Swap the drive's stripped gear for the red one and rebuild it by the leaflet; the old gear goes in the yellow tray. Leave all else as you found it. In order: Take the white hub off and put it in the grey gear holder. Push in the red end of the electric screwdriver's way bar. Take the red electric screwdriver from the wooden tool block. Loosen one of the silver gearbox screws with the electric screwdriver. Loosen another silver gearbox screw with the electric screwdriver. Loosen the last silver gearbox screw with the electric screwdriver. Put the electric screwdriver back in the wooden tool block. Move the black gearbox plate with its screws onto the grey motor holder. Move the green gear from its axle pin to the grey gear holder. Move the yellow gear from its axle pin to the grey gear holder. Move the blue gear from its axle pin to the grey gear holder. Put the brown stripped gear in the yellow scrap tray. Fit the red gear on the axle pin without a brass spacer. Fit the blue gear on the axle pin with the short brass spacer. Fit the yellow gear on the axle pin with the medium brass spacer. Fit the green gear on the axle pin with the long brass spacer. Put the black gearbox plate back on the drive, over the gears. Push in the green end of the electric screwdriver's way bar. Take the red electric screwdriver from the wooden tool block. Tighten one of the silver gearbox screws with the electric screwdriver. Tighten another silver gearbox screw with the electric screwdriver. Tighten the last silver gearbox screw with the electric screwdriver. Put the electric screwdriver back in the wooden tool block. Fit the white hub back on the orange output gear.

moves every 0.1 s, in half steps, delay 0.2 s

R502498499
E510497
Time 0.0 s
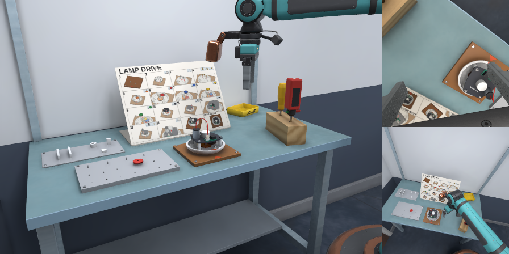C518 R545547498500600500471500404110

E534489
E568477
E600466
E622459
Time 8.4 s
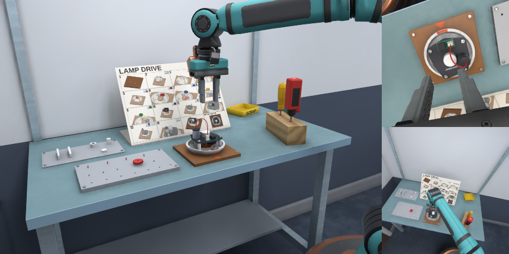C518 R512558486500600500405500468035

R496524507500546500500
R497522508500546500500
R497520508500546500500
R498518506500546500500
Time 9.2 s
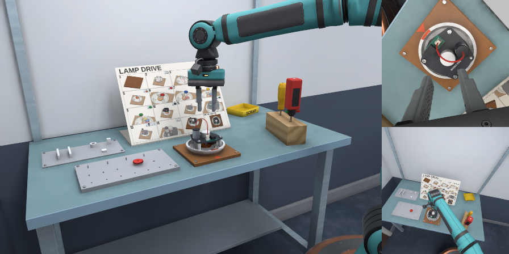C518 R510566489500600499403500522035

R500506500500544500500
R502502499500532500500
hold
hold
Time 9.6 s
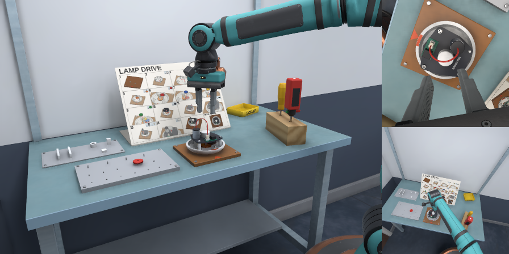C518 R510567489500600500411500546035

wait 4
R504496498
hold
hold
R501518497
R499542498
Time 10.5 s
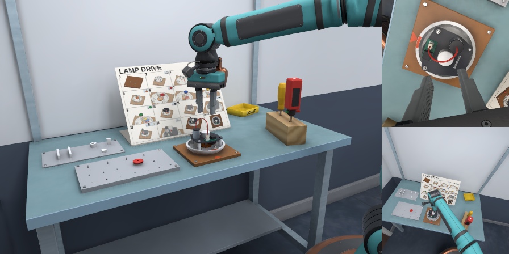C518 R510567489500600500412500548035

R499568498
R500576500
R502568499
R502552499
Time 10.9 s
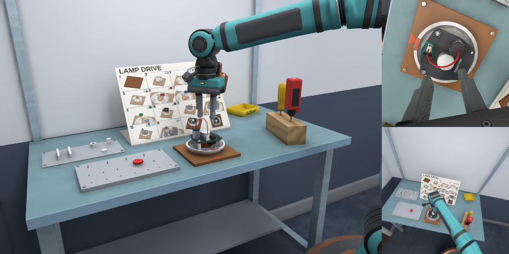C518 R510574489500600500412500548035

R502538499
R500528500
R502518499
R502508499
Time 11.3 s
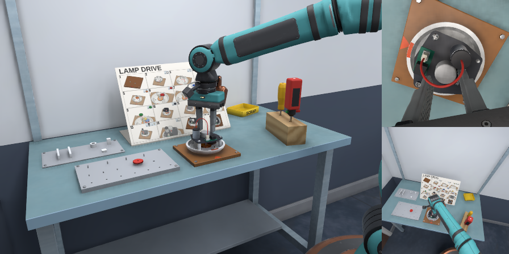C518 R510584489500600500412500548035

hold
hold
R502498499501500502466
hold
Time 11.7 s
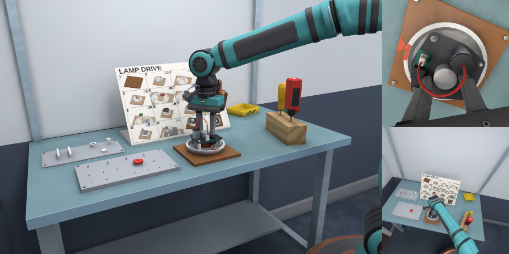C518 R510586489500600500412500548034

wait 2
R502498499
R502492499
R502488499
R502482499
R502476499
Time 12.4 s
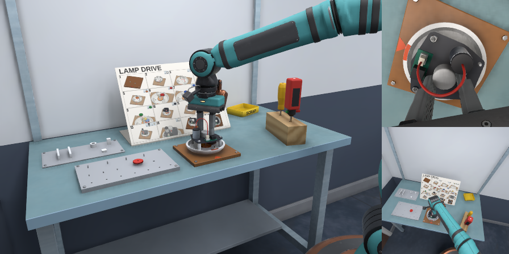C518 R510585489500600500412500548029

R502474499
R502474499
R502478499
hold
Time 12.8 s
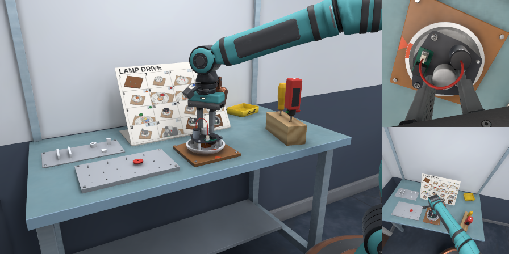C518 R510582489500600500412499548029

hold
hold
R507480508
R511460517
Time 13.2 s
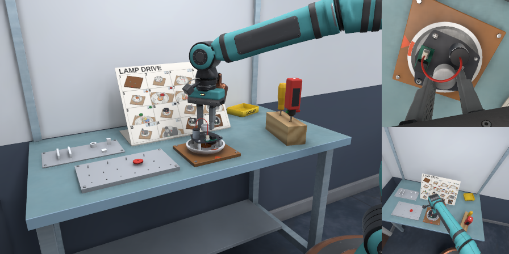C518 R510580489500600500412500548029

R504440520
R492432518
R464436517
R440446519
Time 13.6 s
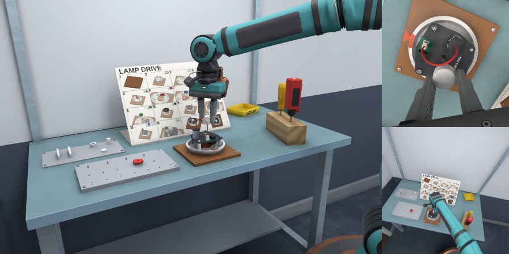C518 R510572492499600500412499548029

R411470517
R393496508
R387528484
R392552461
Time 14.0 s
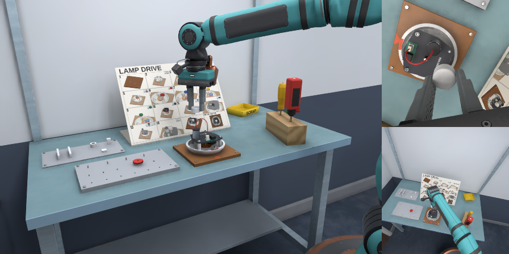C518 R497566495500600500412500548029

R409570438498500501500
R427580424
R448590421
R463594427
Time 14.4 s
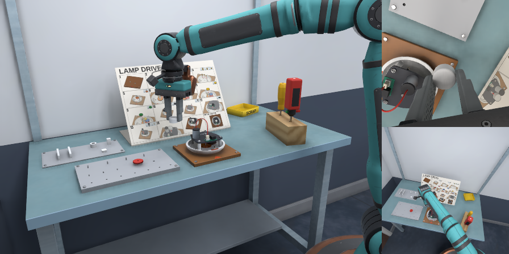C518 R481576487500600500412500548029

R480588447
R489574467
R497556486
R500538496
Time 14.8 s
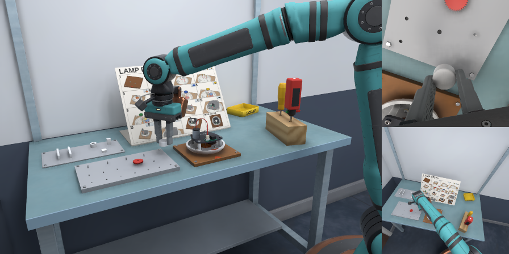C518 R476592477500600500412500548029

R502522499
hold
R502502499
hold
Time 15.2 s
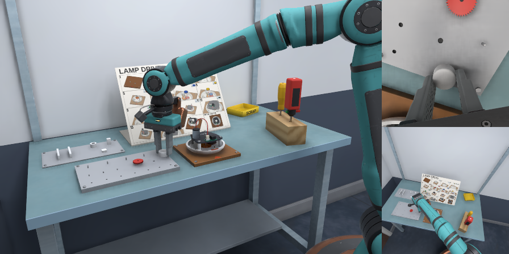C518 R475597477500600500412500548029

hold
R502498499500500500511
hold
hold
hold
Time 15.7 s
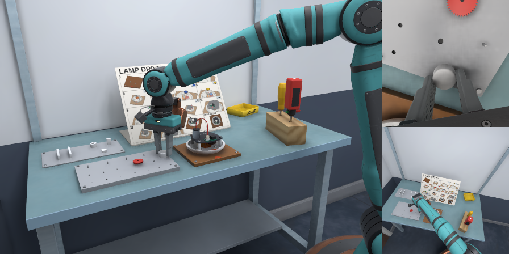C518 R475597477500600500412500548038

R502486499
R503464501
R505440502500498500500
R514422504501494502500
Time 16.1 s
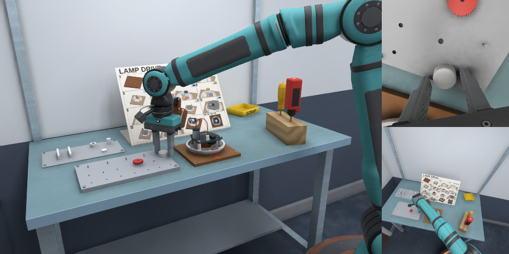C518 R475596477500600500412500548040

R527408508501488502500
R543394513500484500500
R563390517500482500500
R580392524500482500500
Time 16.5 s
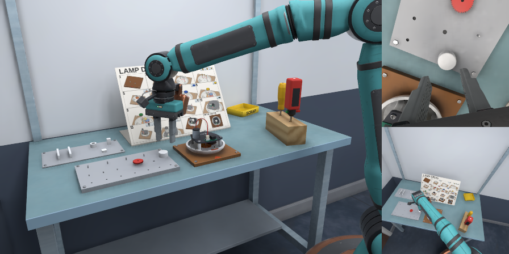C518 R479582478499600500410499543040

R596404529500482500500
R605414535500482500500
R612424536500484500500
R619432537502484499500
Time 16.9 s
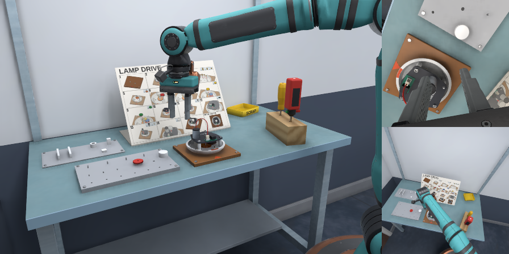C518 R493565483499600500406499533040

R624438538501486497500
R624444538501486498500
R625450540499486498500
R628456539500486500500
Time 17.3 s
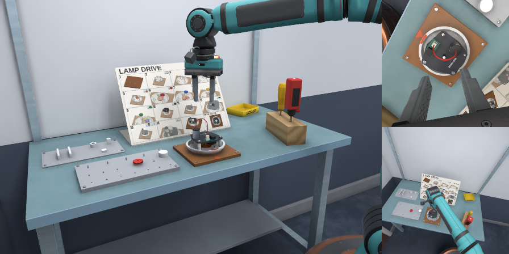C518 R513554489499600500403499525040

R630458539500486500500
R629460540502486500500
R630464540502486498500
R631468543502486498500
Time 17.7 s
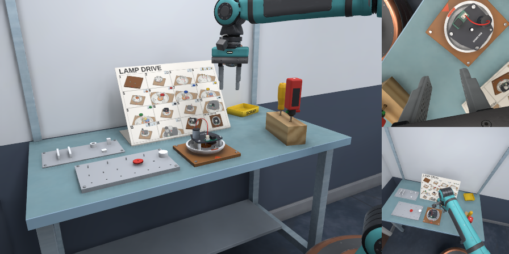C518 R534547496499600499401499517040

R632470543502486498500
R632472542502486500500
R633474542502484498500
R634476541502482498500
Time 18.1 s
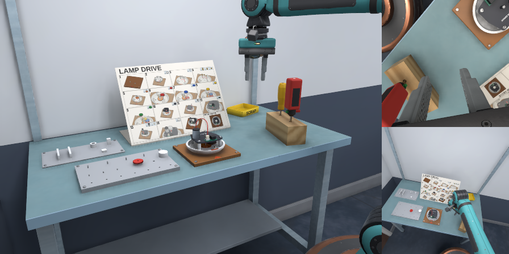C518 R556542503499600499400499509040

R633478542502482498500
R634480543502480498500
R624482539502476498500
R607486534500474498500
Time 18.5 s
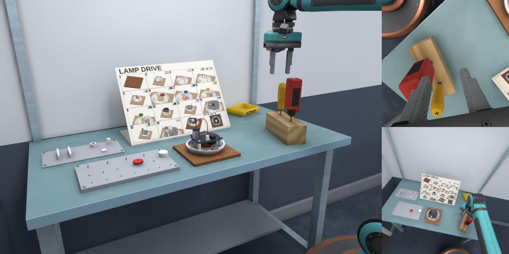C518 R578539510499600500400499498040

R579490524500476498500
hold
R521498507
hold
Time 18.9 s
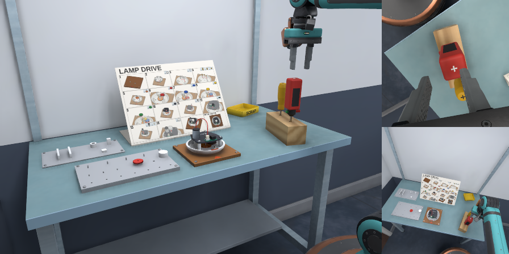C518 R592537514499600499401499485040

hold
hold
R518508501498500514530
R536518506496498528500
R551528508496498540500
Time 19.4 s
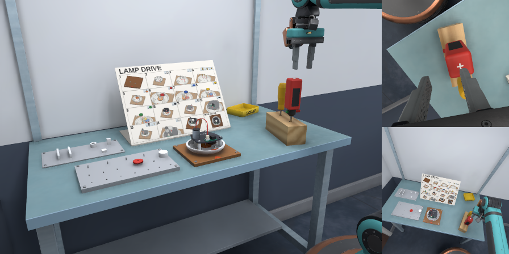C518 R593537515500600500401500484040

R555532509495500546500
R553538509494500546500
R547546508495500544500
R537570506495500532500
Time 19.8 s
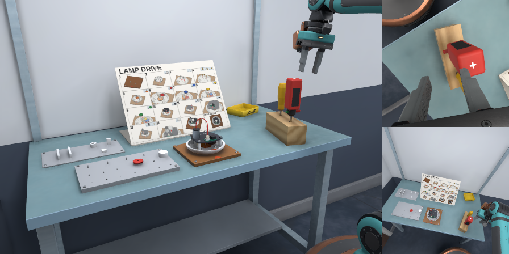C518 R601542516478597496404477484046

R528598505
R516622501
R508632499
R502622498
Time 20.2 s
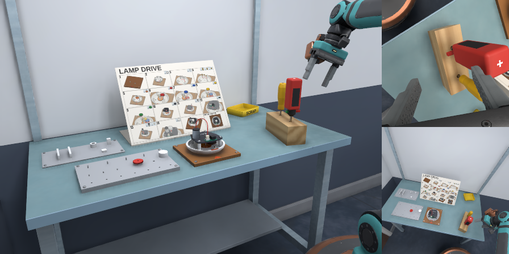C518 R607555517461592493409460485070

R498604498
R492576497
R487552496
R479526494
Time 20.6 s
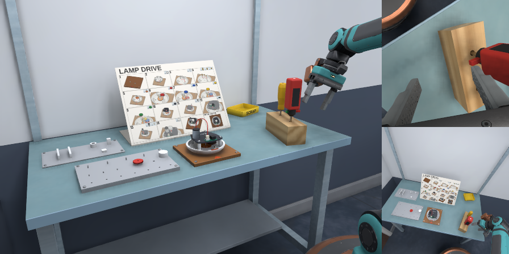C518 R607575517461592493409460485070

R475512494
R481502495
hold
hold
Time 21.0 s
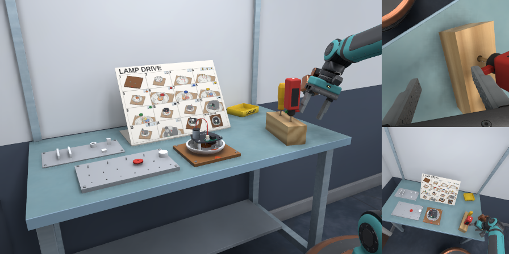C518 R603580517461592493409461485070

hold
R502496500
hold
hold
R518488503
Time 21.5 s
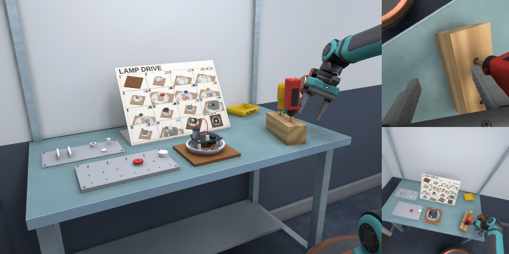C518 R602580516461592493409461485070

R530474505
R532444503
R520416501
R508388499
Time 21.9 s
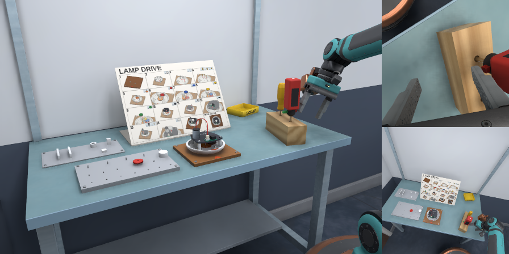C518 R605577517461592493409461485070

R502372498
R496370497500500498500
R490380496501500496500
R479406494503498482500
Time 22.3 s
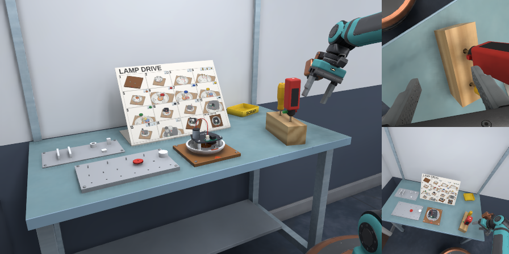C518 R606559517461592494409461485070

R469430493505498470500
R457452491507500461500
R451462492507500457500
R451468491507500457500
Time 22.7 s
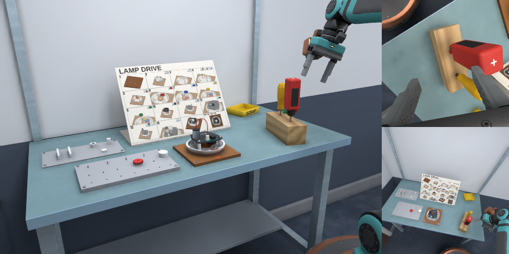C518 R602544517472596495405472484070

R455470492507500461500
R468478495504500474500
R485488495502500486500
hold
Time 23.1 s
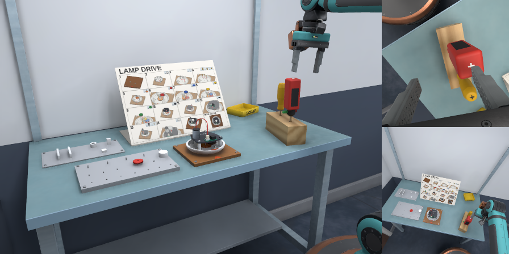C518 R594539515496600499401496483070

hold
hold
hold
R483510495
